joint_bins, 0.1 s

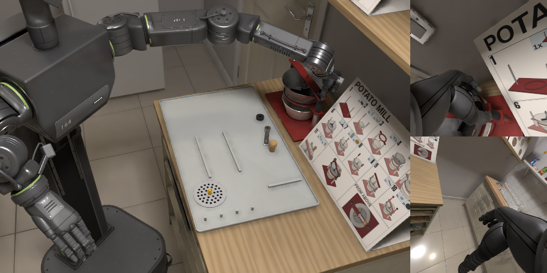R joints 154 87 -131 138 80 -79 51, 402 -300 318, 0 0 -100, 100 0 0, 81, tips 13 -10 103, 18 89 104, 3 90 105, -11 90 102, -24 88 86. L joints 95 47 -114 41 70 -71 82, 618 571 183, 0 0 -100, -19 -98 0, 41, tips 13 -12 105, 18 -66 105, 3 -66 105, -10 -67 102, -23 -69 92. Torso joints 776. Base. Camera 848 -521 1012, -38 60 -70, 84 54 0

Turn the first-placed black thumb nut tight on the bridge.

128 128 128 128 128 128 128 255 128 128 128 128 128 128 128 128 128 128 128 128 128 128 128 131 135 127 141 124 126 133 131 128 128 128 128 128 128 128 128 128 128 128 128 128 128 128 128 128 128 128
